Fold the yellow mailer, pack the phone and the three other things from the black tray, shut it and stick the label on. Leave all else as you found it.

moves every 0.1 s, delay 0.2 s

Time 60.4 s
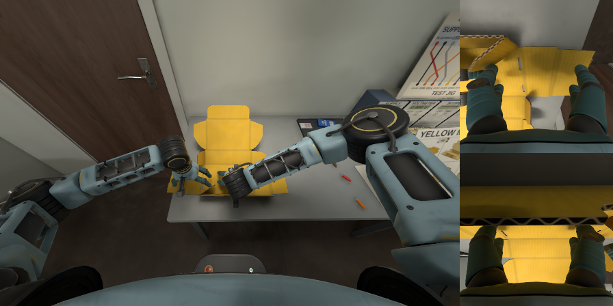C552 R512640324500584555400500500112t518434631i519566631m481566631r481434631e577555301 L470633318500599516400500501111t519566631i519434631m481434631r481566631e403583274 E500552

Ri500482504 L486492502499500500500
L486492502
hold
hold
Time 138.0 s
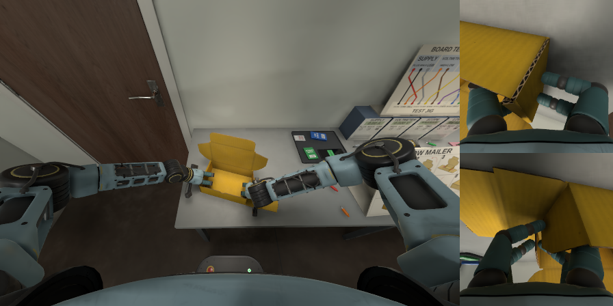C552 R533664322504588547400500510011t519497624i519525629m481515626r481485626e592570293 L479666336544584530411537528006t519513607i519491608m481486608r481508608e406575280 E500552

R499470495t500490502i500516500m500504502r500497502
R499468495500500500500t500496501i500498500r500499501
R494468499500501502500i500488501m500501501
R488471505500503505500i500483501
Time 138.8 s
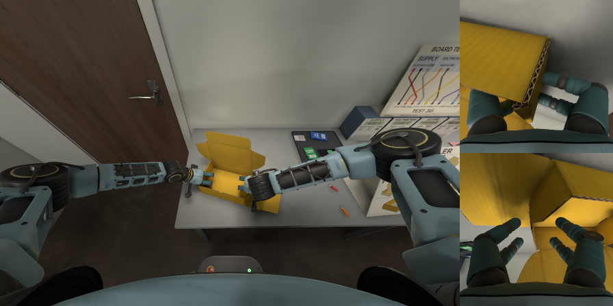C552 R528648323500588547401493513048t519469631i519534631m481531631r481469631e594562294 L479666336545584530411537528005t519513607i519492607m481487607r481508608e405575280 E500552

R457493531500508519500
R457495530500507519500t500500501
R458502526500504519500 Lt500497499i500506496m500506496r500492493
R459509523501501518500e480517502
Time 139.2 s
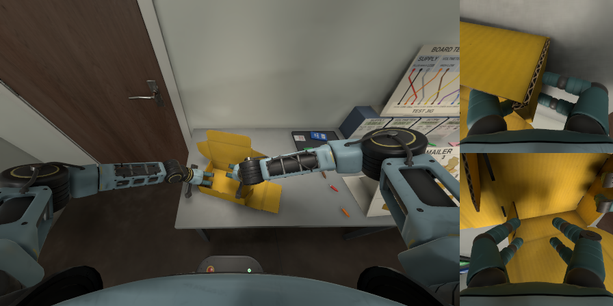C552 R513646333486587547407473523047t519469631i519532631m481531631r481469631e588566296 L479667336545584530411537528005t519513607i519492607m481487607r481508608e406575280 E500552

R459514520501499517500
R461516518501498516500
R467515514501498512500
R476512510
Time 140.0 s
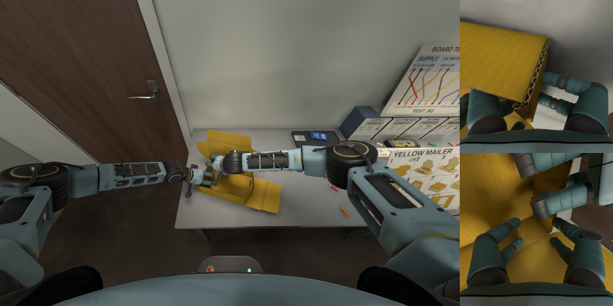C552 R489653346463580547418448524047t519469632i519531631m481531631r481469631e574576296 L479666336545584530411537528005t519513607i519492607m481487607r481508608e406575280 E500552

R499503499i500500501 Lm500505497r500491493
Lt500497498
hold
hold
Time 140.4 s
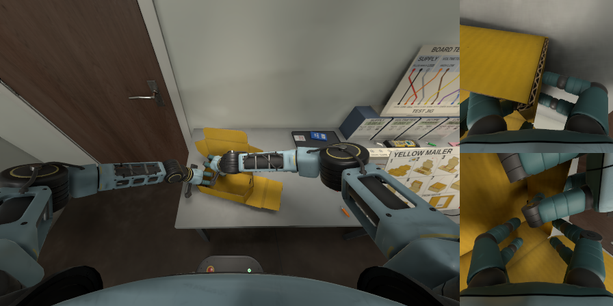C552 R488653346462580547418448524047t519469632i519531630m481531631r481469631e573576296 L479666336545584530411537528005t519513607i519492607m481488607r481509608e406575280 E500552

Lm500505498
R502502498500500498500
R504501498499500496500i500500501
R505500497498500494500
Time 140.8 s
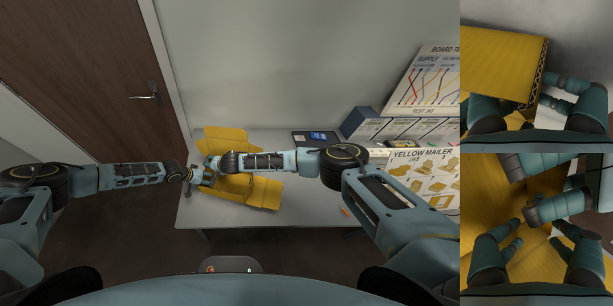C552 R488653346462580547418448524047t519469632i519532631m481531631r481469631e573576296 L479666336545584530411537528005t519513607i519492607m481488607r481509608e406575280 E500552

R506500497498500493500i500499501 Lr500490492
R506500496498500492500i500498501
R506500496498500492500i500497501
R505500496498500493500
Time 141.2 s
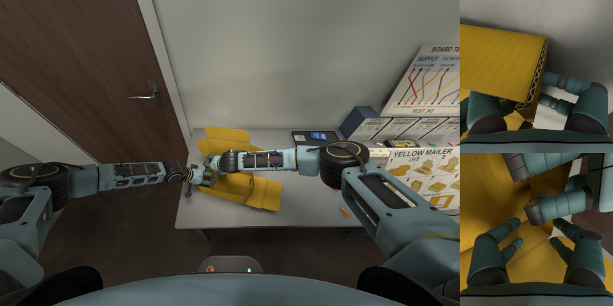C552 R489653346466583545416452525049t519469632i519534631m481531631r481469631e573574297 L479666336545584530412537528005t519513607i519492607m481488608r481509608e406575280 E500552

Ri500495500
Ri500494500
Ri500493499
Ri500492499
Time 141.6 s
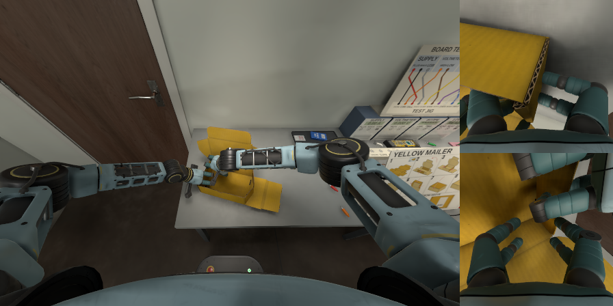C552 R490653345471585544413458525050t519469632i519535632m481531631r481469631e572573297 L479666336545584530411537528005t519513607i519492608m481487608r481508608e406575280 E500552

Ri500491499
hold
Ri500491499
hold
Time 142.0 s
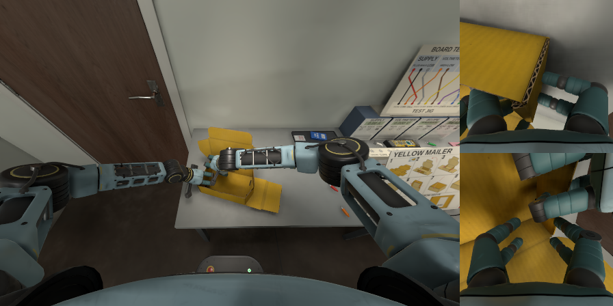C552 R490652345472585544413458526049t519469632i519534632m481531631r481469631e571573297 L479666336545584530411537528005t519513607i519492608m481487608r481508608e406575280 E500552

Ri500490499
hold
R502502498
R504502498i500490498
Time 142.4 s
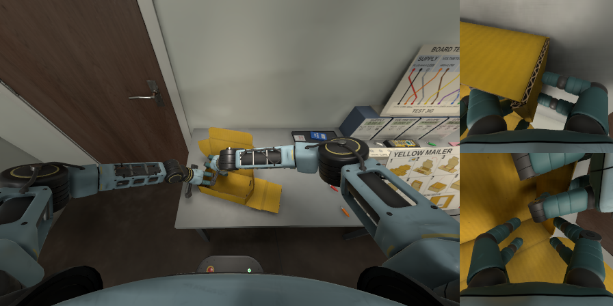C552 R490652345472585544413458526048t519469632i519533631m481531631r481469631e571573297 L479666336545584530411537528005t519513607i519492608m481487608r481508608e406575280 E500552

R505502497i500489498
R506502497 Li500506496m500507495
hold
Ri500489498
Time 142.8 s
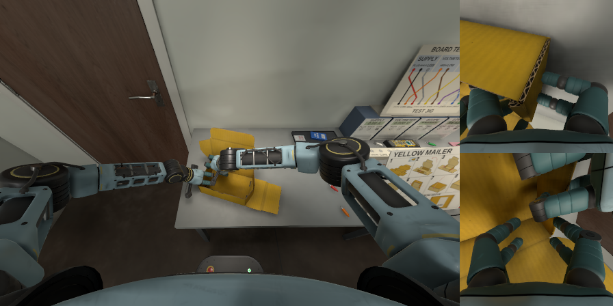C552 R491652345472585544413458526048t519469632i519533631m481531631r481469631e572573297 L479666336545584530411537528005t519513607i519491608m481485609r481507607e406575280 E500552

Ri500488498 Lr500493493
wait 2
Ri500487498 Lt500498499i500505496m500508494r500494495
Lt500499500i500504497m500506496r500496497
hold
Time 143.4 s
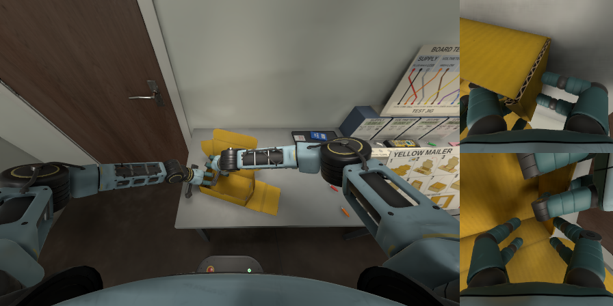C552 R492652345472585544413458526048t519469632i519533631m481531631r481469631e573573297 L479666336545584530411537529005t519513607i519491608m481485609r481507607e406575280 E500552

Ri500487498 Li500503498m500505496r500497498
Ri500486498 Lt500500501
Lr500498498
Li500503498
Lr500499499
R503504498 Lm500505497
R503505498
R503506498i500486497 Lr500499500
R502507498i500485497
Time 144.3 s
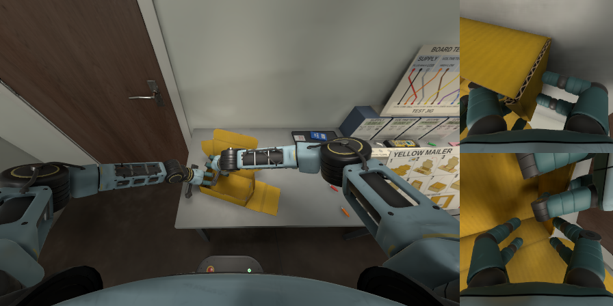C552 R492652345471585544413458526048t519469632i519532631m481531631r481469631e573573297 L479666336545584530411537528007t519514608i519490609m481484609r481507607e406575280 E500552

Li500502498
hold
R502507498i500484497
Ri500483498
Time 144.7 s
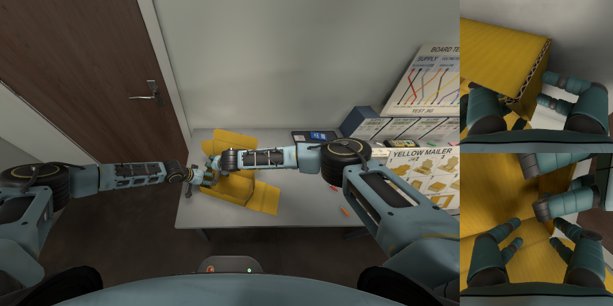C552 R491653345471585544414457526048t519469632i519533631m481531631r481469631e573574298 L479666336545584530411537528007t519514608i519490609m481484609r481507607e406576281 E500552

hold
R502507498
Ri500482498
hold
Ri500481498 Lt500500499i500503498m500505496r500500501
hold
Ri500480497
hold
Ri500480497 Li500502499m500504497
R502505498i500479497 Li500501500m500501499
R502503498 Lt500501500i500499500m500499500r500501500
Ri500479497 Lt500502500i500498500m500499500r500502500
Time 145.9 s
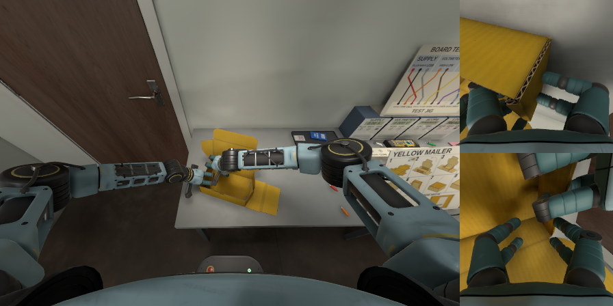C552 R491653345470585544414456526048t519469632i519533631m481531631r481469631e573574298 L479666336545584530411537528007t519514607i519490609m481484609r481508608e406576281 E500552

R502503498
Lt500499500r500501500
R503504498
Li500501499
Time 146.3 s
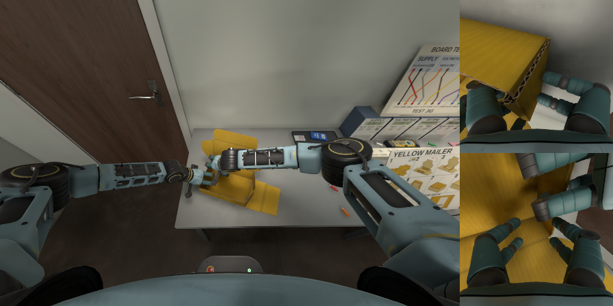C552 R491652345471585544413457526046t519469632i519531632m481531631r481469631e573573297 L479666336545584530412537528011t519515607i519488609m481482610r481509608e406575280 E500552

Ri500481496 Lm500501499
hold
Lm500502499
Li500502499
Lm500502498
hold
R503505498i500482495 Lm500502498
R503506498
hold
R504506498 Lm500503499
Ri500482496
hold
R503506498
Li500501498
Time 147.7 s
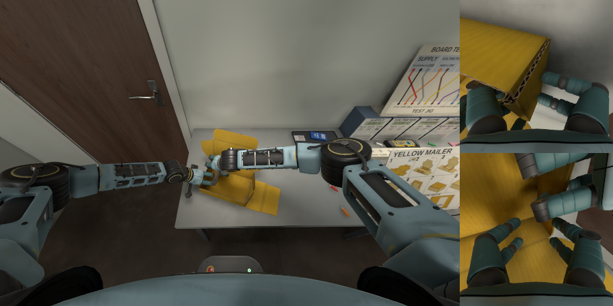C552 R491652345471585544414457526046t519469632i519531631m481531631r481469631e573573297 L479667336545584530412537528009t519514607i519489608m481483609r481509608e406576281 E500552

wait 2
R503507498
R504509498 Lm500502498
R504511498 Li500502499
Ri500481497
R503511498 Lt500499500i500502500
R502511498
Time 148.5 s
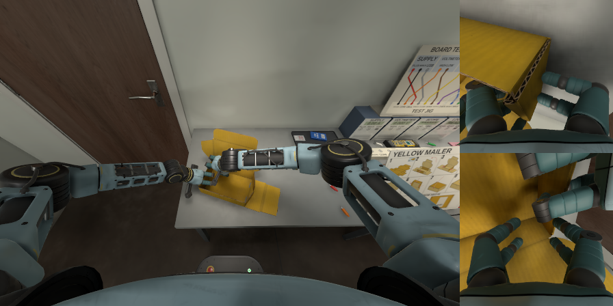C552 R491653345470584544414456525048t519469632i519533631m481531631r481469631e573574298 L479667336545584530411537528008t519514607i519489608m481483609r481509608e406576281 E500552

R502512498i500479497 Li500501500
hold
Ri500478497
R502513498
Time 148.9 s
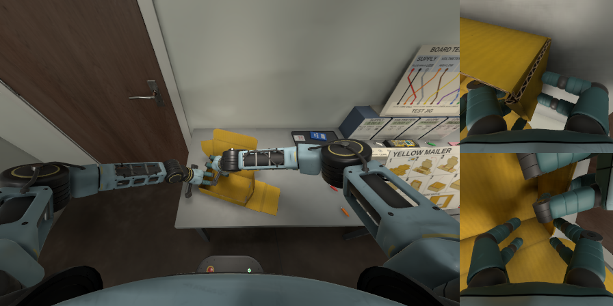C552 R491653345469584544414455525048t519469632i519533631m481531631r481469631e573574298 L479666336545584530411537528008t519514608i519489609m481483609r481509608e406576281 E500552

hold
Ri500477497
hold
Ri500475496
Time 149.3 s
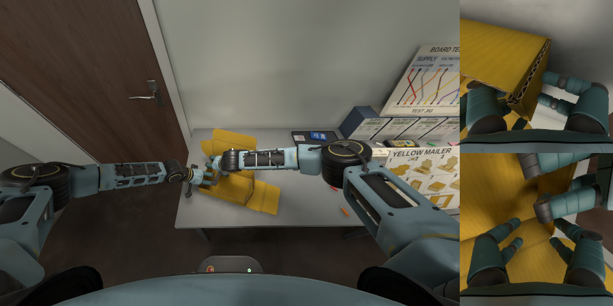C552 R491653346469584544415455525049t519469632i519534631m481531631r481469631e573574298 L479666336545584530412537528008t519514608i519489609m481483609r481509608e406576281 E500552

hold
Ri500474496 Li500500499m500501500
hold
Ri500473495 Lt500499499
hold
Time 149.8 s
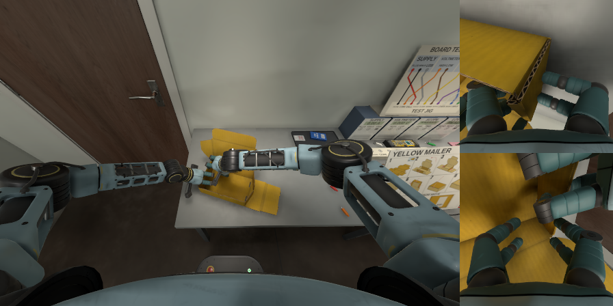C552 R491653346468584544415455525049t519469632i519534631m481531631r481469631e573574298 L479666336545584530412537528008t519514608i519489608m481483609r481509608e406576281 E500552

Ri500472495
Ri500472495 Lt500501501i500499500r500496501
Ri500471495 Li500499501m500501500
Lm500500501
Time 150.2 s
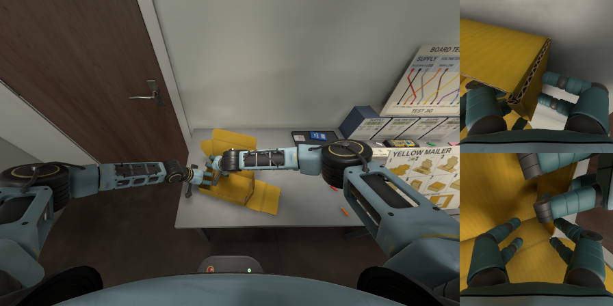C552 R491653346468584544415455525049t519469632i519534631m481531631r481469631e573574298 L479666336545584530412537528009t519514608i519488608m481483609r481509608e406576281 E500552

Ri500471495 Li500502499m500502499r500500499
Lt500498499i500504497m500505497r500498497
Lt500497498i500506496m500507495r500496496
Ri500471494
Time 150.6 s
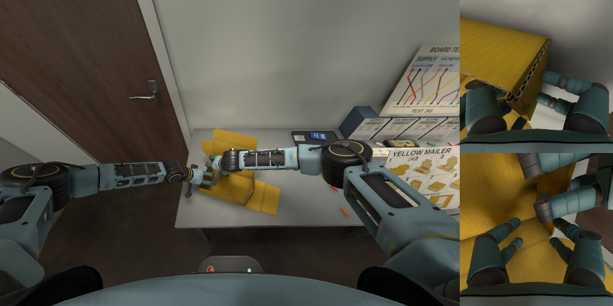C552 R491653346468584544415454525048t519469632i519532631m481531631r481469631e574574298 L479666336545584530412537528008t519514608i519489608m481483609r481507608e406576281 E500552

Lt500498499i500504498
Lm500505497
Ri500470494
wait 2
Lt500497498i500506496m500508495r500494495
Lt500496498r500493495
hold
